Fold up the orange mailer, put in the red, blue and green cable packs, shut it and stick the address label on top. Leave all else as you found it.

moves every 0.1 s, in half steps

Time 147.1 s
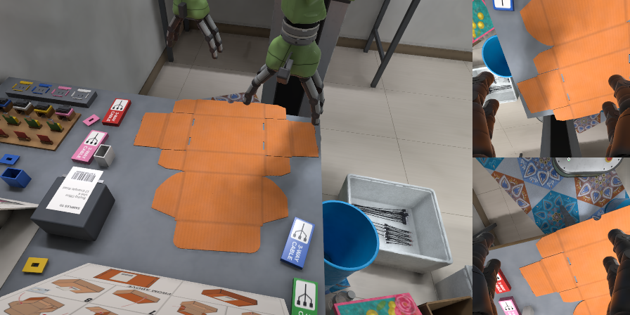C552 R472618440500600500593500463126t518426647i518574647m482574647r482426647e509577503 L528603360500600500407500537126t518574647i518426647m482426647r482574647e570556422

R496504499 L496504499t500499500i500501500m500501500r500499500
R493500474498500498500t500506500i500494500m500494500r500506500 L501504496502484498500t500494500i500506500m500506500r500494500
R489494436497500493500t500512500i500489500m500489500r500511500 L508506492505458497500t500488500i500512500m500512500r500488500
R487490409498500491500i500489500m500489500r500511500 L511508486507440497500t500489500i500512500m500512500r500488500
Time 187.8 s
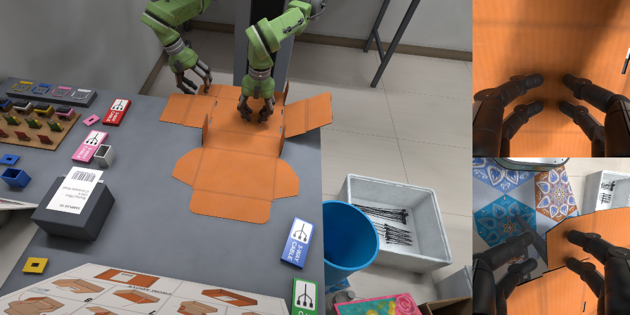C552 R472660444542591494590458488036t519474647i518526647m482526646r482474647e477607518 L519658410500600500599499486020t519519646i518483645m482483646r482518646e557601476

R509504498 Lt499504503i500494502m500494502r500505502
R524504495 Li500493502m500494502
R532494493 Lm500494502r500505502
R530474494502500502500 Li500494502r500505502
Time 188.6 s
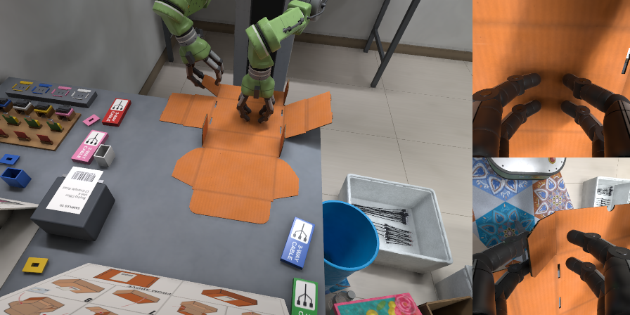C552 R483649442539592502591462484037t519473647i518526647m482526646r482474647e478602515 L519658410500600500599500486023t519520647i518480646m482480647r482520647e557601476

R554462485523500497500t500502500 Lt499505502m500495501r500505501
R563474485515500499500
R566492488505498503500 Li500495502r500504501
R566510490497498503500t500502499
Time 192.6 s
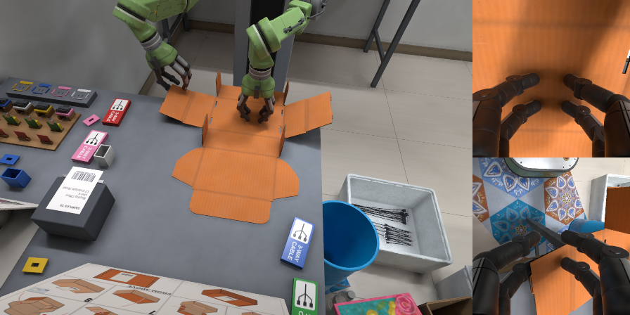C552 R458650438539592502591462484022t519481647i518519647m482519647r482480647e468600504 L519658410500600499599500486026t518520647i518479647m482481646r482520647e557601476

R537426492r500504499 Lm500499500r500497500
R549430490 Lt500502501
R562438489 Li500499502
R570452487
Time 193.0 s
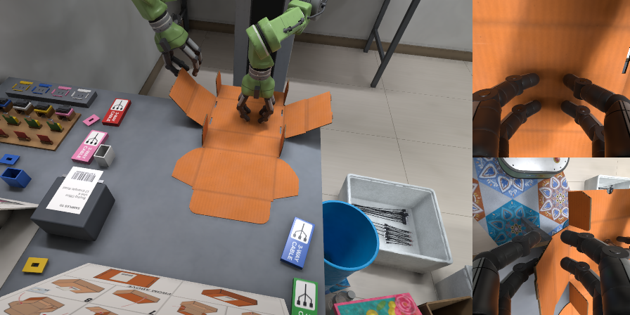C552 R467637436539592502591462484022t519481647i518519647m482519647r482481647e472591505 L519658410500600499599500486026t518520647i518478647m482480646r482520647e557600476

R576468488
R578482489 Lr500497499
R576492488 Li500499501
R549498490
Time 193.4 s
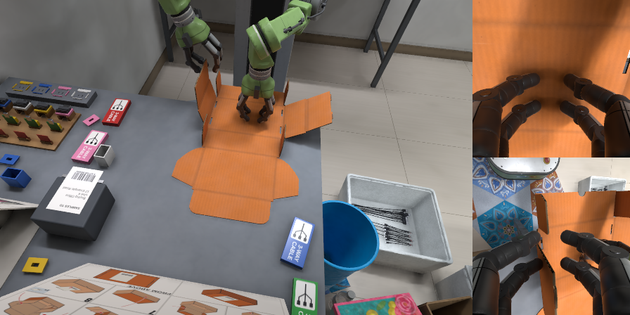C552 R485631434539592502591462484022t519481647i518519647m482519647r482482646e476589506 L519658410499600500599501486026t518521647i518479647m482480646r482518646e557600476

R498500498e498504498 L505526503i500499501r500501500e503506505
R450500505 Li500500501
R420498509r500501500
R414496510 Lt500501500
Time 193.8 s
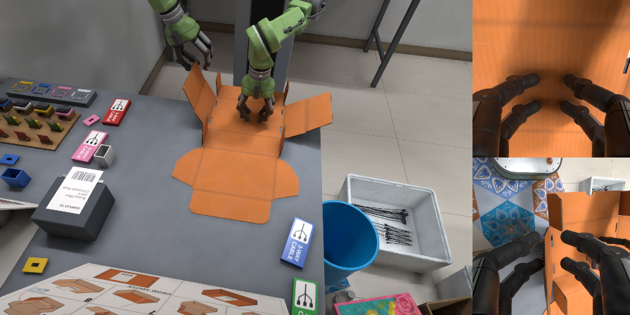C552 R474630435540592502591461484022t519481647i518519647m482519647r482482646e474588505 L519658410500600500599500486026t518521647i518479647m482480646r482519646e557600476

R426500508
R439502507r500499500
R443502506 Lt500500501r500501501
R454496506
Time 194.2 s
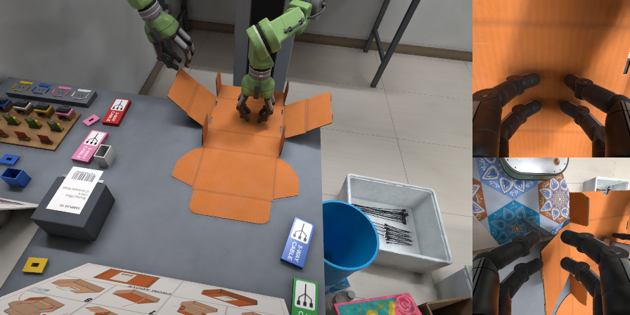C552 R460630437540592502590461484022t519481647i518519647m482519647r482482646e469586504 L519658410499600500599501486026t518521646i518479646m482480646r482519646e557600476

R477480501r500499500 Lt500499501
R515480495499500506500 Lr500502501
R557498484494500517500 Li500500502
R584518480491498525500
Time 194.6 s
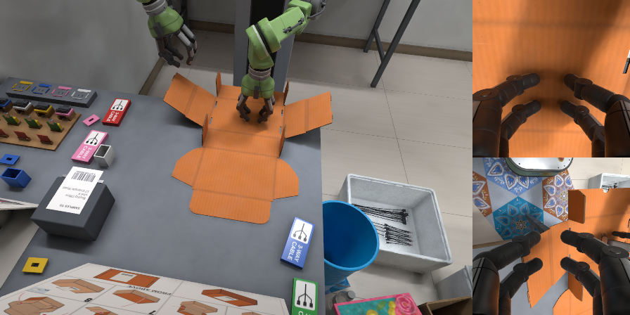C552 R466628436533594500593468485022t519481647i518519647m482519647r482481646e471585505 L519658410500600500599500486026t518521647i518479647m482480646r482519646e557600476

R588524482488500528500 Lt500499501i500501502
R578524490486500528500 Li500501501
R568522499485502530500 Lr500503501
R561522503485502530500 Lt500498500
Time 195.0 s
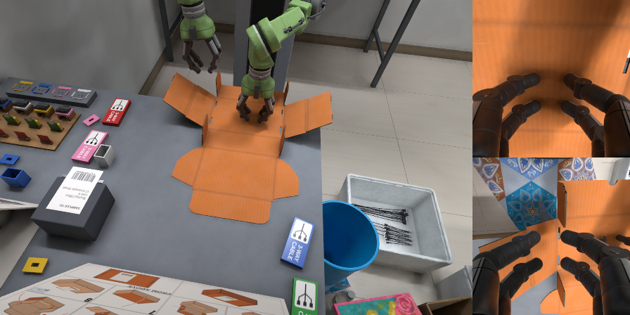C552 R481632434512599490598487486022t519481647i518519647m482519647r482481646e479595512 L519658410499600500599501486025t519521647i518480647m482480646r482520647e557600476

R556524504485502530500
R546520506488502526500
R524512503
hold
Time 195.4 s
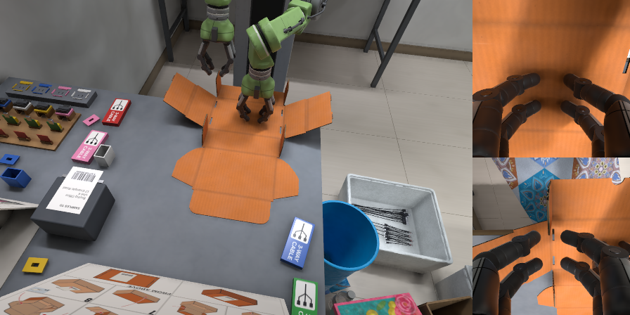C552 R488635435497598483599501486022t519481647i518519647m482519647r482481646e482599517 L519658410499600500599501486025t519521647i518479647m482480646r482520647e557600476

hold
R499522496t500501500i500499500m500499500r500501500
R501542496
R500550498 Li500502500
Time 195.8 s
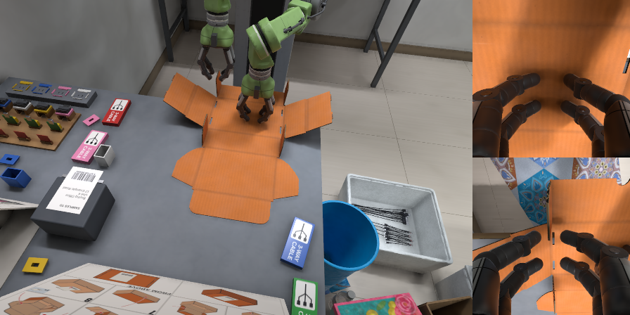C552 R488640435497599483599500486021t519482647i518518647m482518647r482482646e482601517 L519658410499600500599501486025t519521647i518479647m482480646r482520647e557600476

R500544498498500500500 Lt500497499r500503500
R498528498
R500512498
hold
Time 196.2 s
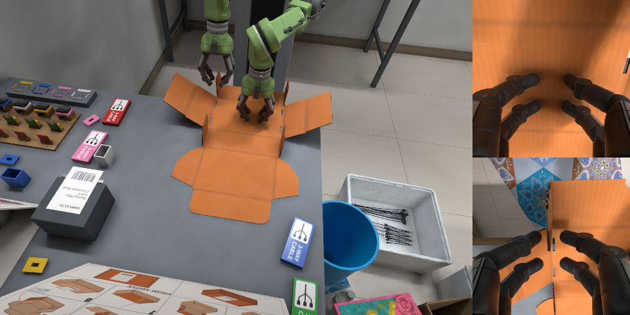C552 R488644435497598482599500486020t519482647i518518647m482518647r482482646e482603519 L519658410499600500599501486025t519521646i518479646m482480646r482520646e557600476

Rt500504500i500497500m500497500r500502500
Rt500506500i500495500m500495500r500504500 Lr500502501
Rt500506500i500495500m500495500r500504500 Li500503500
Rt500506500i500495500m500495500r500504500
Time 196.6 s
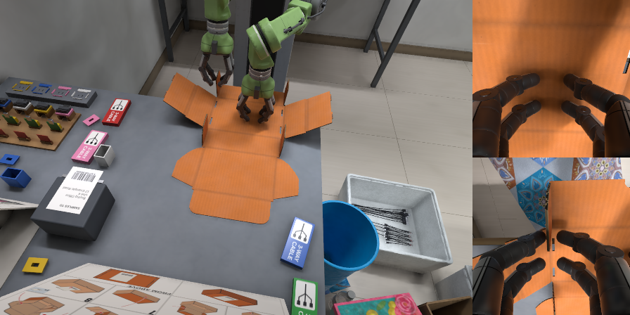C552 R488644435498598482599500486011t519487647i518514647m482514647r482485646e482603519 L519658410499600500599501486025t519521646i518479646m482480646r482521646e557600476

Rt500506500i500495500m500495500r500504500
Rt500506500i500495500m500495500r500504500 Lt499496500
Rt500506500i500495500m500495500r500504501
Ri500495500m500495500r500505501
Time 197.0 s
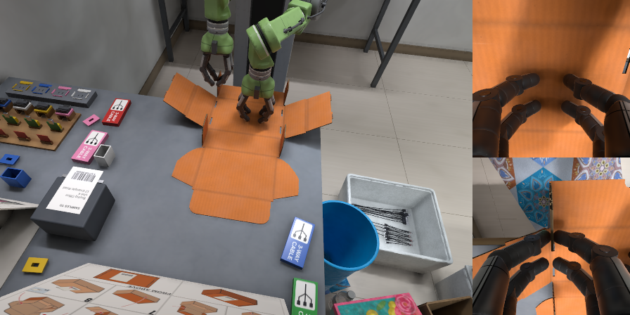C552 R488644435498598482599500486001t519493647i518510647m482509647r482489647e482603519 L519658410499600500599500486025t518520647i518479646m482480646r482520646e557600476

Rt500500499i500499499m500495500r500505500 Li500504500
Rt500502499i500497499m500499500 Lr500502501
Rt500516492i500479489m500482490r500519490
Rt500529483i500463476m500465475r500535476
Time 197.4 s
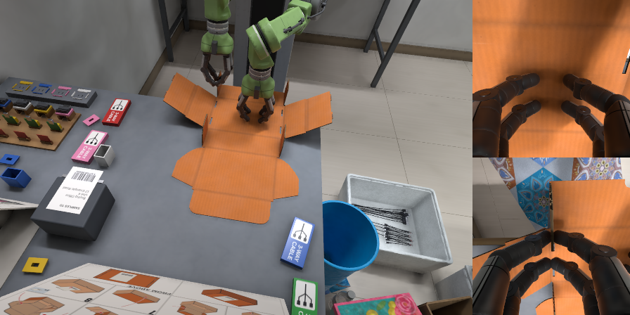C552 R488644435498598482599500486000t519495647i518509647m482505646r482494646e482603519 L519658410500600500599500486025t518520647i518479647m482480646r482520646e557600476

R499502496t500536474i500453461m500456461r500544462 Li500505500
R496500479t500534475m500457463 Lr500501501
R494496462i500453461m500458464r500542464
R494500452
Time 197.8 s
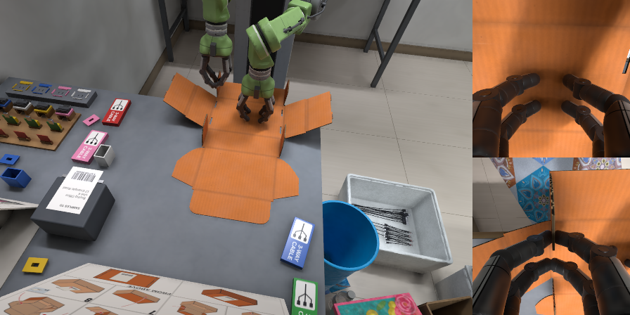C552 R487644430498599483599500486000t519497646i518509647m482504645r482495645e482603515 L519658410500600499599500486024t518519647i518480647m482480646r482521647e557600476

R493506449 Li500505500r500501501
R493514449 Lt500498499
R494522452 Lt501499500
R495532456 Lt501500500r500500501
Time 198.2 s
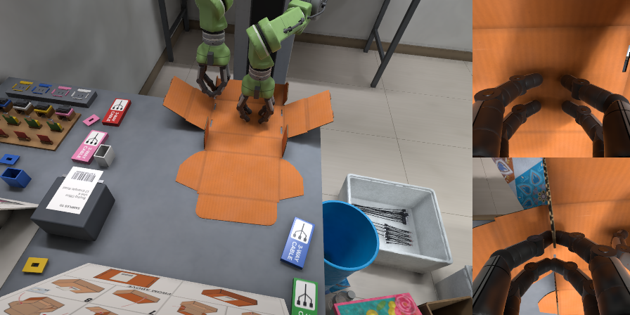C552 R486645420498599483599500486000t519497646i518509647m482504645r482495645e482602506 L519658409500600499599500486019t518517646i518483646m482480646r482521647e557600476

R494542462t500531477 Li500501500
R495548468 Lt501501500i500500501
R496550479t500525484i500461473m500466475r500534475 Lt500502501
R496538489t500509496i500485494m500487494r500513494 Lt500503501i500498501
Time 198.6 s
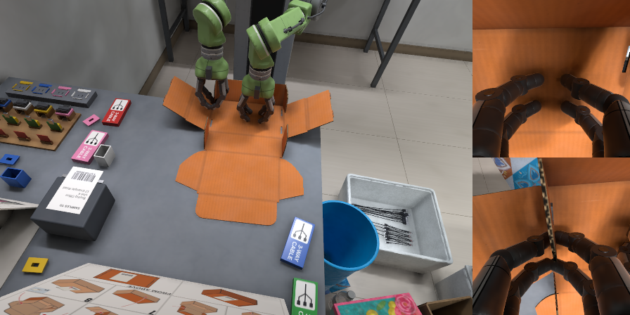C552 R485652414498599483599500486000t518497646i518509647m482504645r482495645e482603500 L519658409500600498599500486017t519517646i518484646m482481646r482520646e557600477

Rt500499500i500500501m500500501r500500501 Lt500504501i500497501
Rt501499500i500501500m500501500r500499500 Li500496502r500501502
Rt501498499i500501499m500501499r500499499 Lt500505502i500495502m500499501
Rt500498499i500501499m500501499r500499499 Li500494502
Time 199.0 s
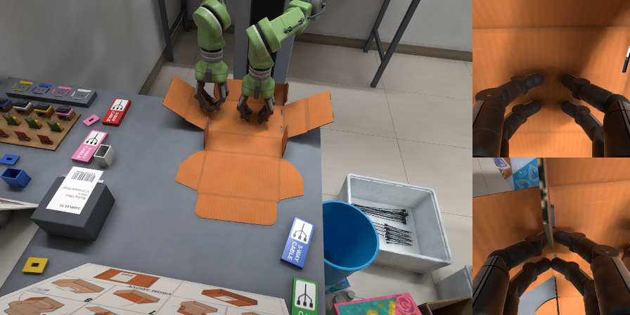C552 R485653414498598483599500486000t518495646i518511647m482506646r482492646e482604501 L519658409500600499599500486017t519518646i518484646m482481646r482520646e557600477

Rt500492501i500506500m500506500r500494500 Lt500505502i500493502
Rt500491501i500505500m500508501 Lt500506502
Ri500503500r500495501 Li500492502
Lt500507502i500492502m500498501
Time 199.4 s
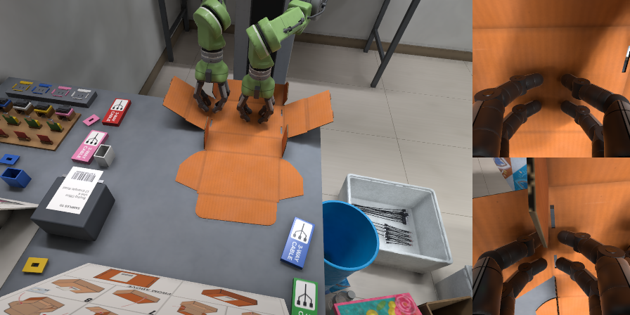C552 R485654414498598482599500486013t518486646i518515647m482513647r482487646e482604501 L519658409500600498599500486019t519518646i518483646m482481646r482520647e557600477

R500498498t500497500i500501500m500503500r500497500 Li500491502
R500472492498500502500t500495500i500504500m500505500r500495500 Lt499508502
R498444481494500501500r500495500 Li500491502
R494436462494500501500
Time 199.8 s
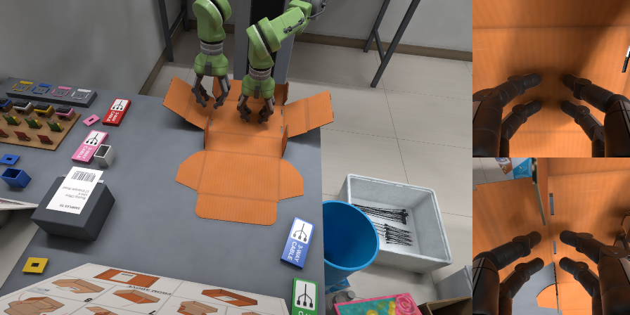C552 R485647413497598480599500486020t518482646i518518647m482517647r482483647e482602500 L519658409500600499599500486023t518519646i518481646m482481647r482520647e557600477

R491444441496500501500
R490456426 Lt500507502m500497501
R489470418498500500500
R488488413 Li500493503
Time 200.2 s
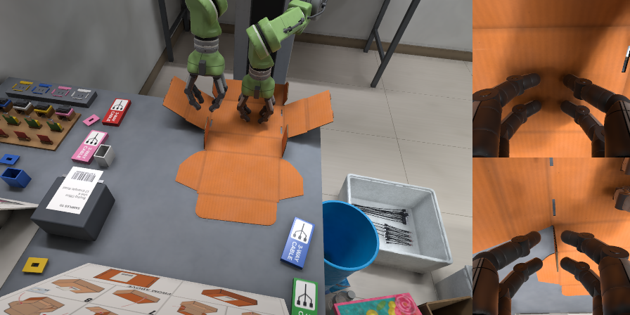C552 R483637396497598478599500486022t518481646i518519647m482519647r482481647e482595486 L519658409500600499599500486024t518520646i518480646m482481647r482520647e557600477

R487502409 Lr500502502
R486508407
R488512413i500499500m500499500r500501500 Lr500502501
R492526443t500503499i500494498m500494498r500506498
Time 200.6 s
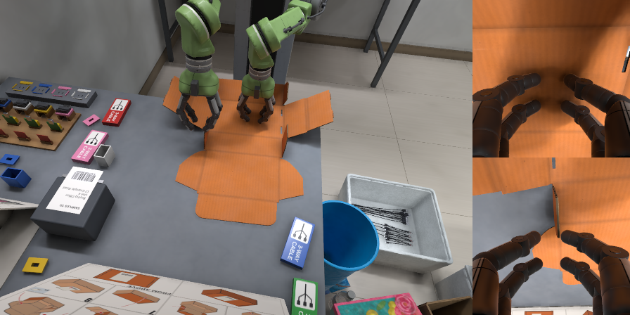C552 R480638378497598479599500486022t518481646i518519647m482518647r482481647e481587469 L519658409500600499599500486025t518521647i518480647m482480647r482520647e557600477

R496542479t500501500i500499500m500499500r500501500 Lt500505501
R500550498 Li500492502
R502548500 Lt500504501
R500532500
